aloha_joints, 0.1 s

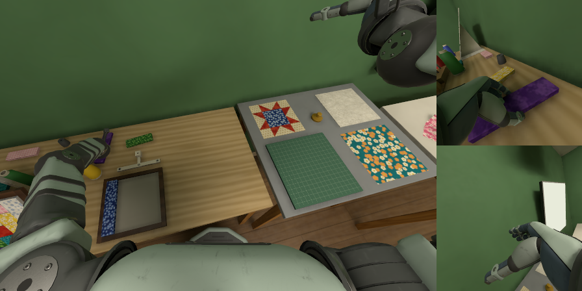R joints 158 52 69 129 76 32 53, 509 -215 627, 83 45 -31, 54 -79 28, 81, tips 13 -10 103, 18 89 104, 3 90 105, -11 90 102. L joints 72 40 38 40 25 17 41, 567 587 13, 54 4 -84, 6 -100 0, 24, tips 13 -14 104, 13 -65 105, 6 -36 58, -9 -34 52. Torso joints 811. Base. Head 0 58. Camera 123 1 749, 53 0 -85, 0 -100 0
[1.253, 0.693, 0.671, 0.692, 0.440, 0.291, 0.711, 0.30, 0.013, -0.014, 0.104, 0.013, -0.065, 0.105, 0.006, -0.036, 0.058, -0.009, -0.034, 0.052, 2.752, 0.899, 1.210, 2.243, 1.324, 0.552, 0.928, 1.00, 0.013, -0.010, 0.103, 0.018, 0.089, 0.104, 0.003, 0.090, 0.105, -0.011, 0.090, 0.102, 0.811, 0.000, 0.000, 0.000, 0.001, 1.014]

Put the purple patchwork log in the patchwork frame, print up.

[1.269, 0.702, 0.667, 0.710, 0.444, 0.297, 0.709, 0.12, 0.014, -0.036, 0.099, 0.015, -0.044, 0.100, 0.006, -0.036, 0.056, -0.009, -0.034, 0.051, 2.752, 0.899, 1.210, 2.243, 1.324, 0.552, 0.928, 1.00, 0.013, -0.010, 0.103, 0.018, 0.089, 0.104, 0.003, 0.090, 0.105, -0.011, 0.090, 0.102, 0.811, 0.000, 0.000, 0.000, 0.000, 1.012]
